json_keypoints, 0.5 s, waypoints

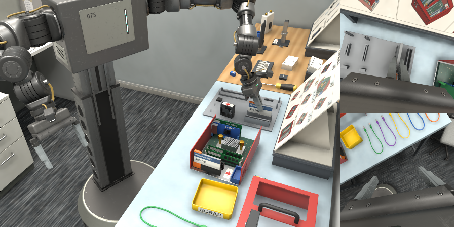R 480 -359 233, 46 9 -88, 20 -98 0, 110. L 543 454 70, 41 21 -89, 45 -89 0, 7. Base. Camera 1223 -523 857, -66 48 -58, 61 79 -3
{"right": {"points": [425.5, -369.7, 339.4, 467.7, -295.1, 233.2, 493.1, -422.6, 233.2]}, "left": {"points": [494.7, 428.9, 176.7, 549.4, 441.7, 69.8, 537.5, 465.5, 69.9]}, "base": [0.0, 0.0, 0.000]}

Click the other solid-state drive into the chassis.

{"right": {"points": [425.6, -370.8, 339.3, 466.9, -295.4, 233.3, 493.7, -422.6, 233.0]}, "left": {"points": [494.8, 428.4, 199.7, 548.2, 444.0, 92.9, 539.2, 461.9, 92.9]}, "base": [-0.1, 0.0, 0.001]}
